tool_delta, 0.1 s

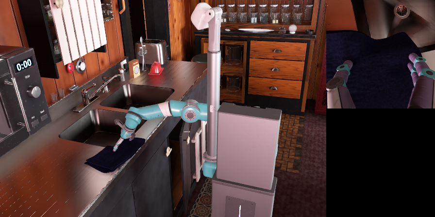R -275 908 1430, -40 86 31, 56 -4 83, 102, tips 0 -59 122, 10 57 123, -10 58 124. Camera 1839, -3 45 89, 100 7 0

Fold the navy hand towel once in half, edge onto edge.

R500500502500500500502t500499500i500500500m500501499
